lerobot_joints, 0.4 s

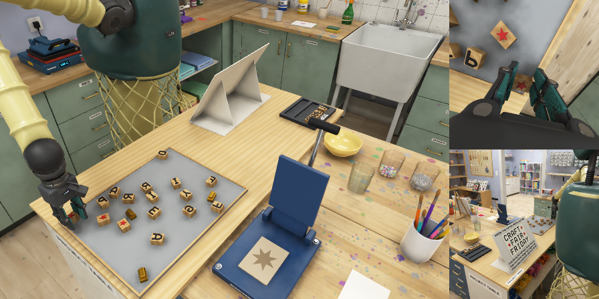R joints 157 59 -28 97 126 39 -17, 506 -788 52, 0 0 -100, 8 -100 0, 33. Torso joints 755. Base. Camera 1212 -1014 770, -46 64 -62, 81 58 0
{"j1.pos": 156.6, "j2.pos": 59.3, "j3.pos": -28.3, "j4.pos": 96.7, "j5.pos": 126.3, "j6.pos": 39.3, "j7.pos": -17.0, "grip.pos": 29, "t1.pos": 754.8, "forward.pos": 0.0, "left.pos": 0.0, "turn_left.pos": 0.0}

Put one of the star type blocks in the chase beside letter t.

{"j1.pos": 159.9, "j2.pos": 55.3, "j3.pos": -29.5, "j4.pos": 100.2, "j5.pos": 128.1, "j6.pos": 40.1, "j7.pos": -17.2, "grip.pos": 21, "t1.pos": 754.5, "forward.pos": 0.0, "left.pos": 0.0, "turn_left.pos": 0.0}
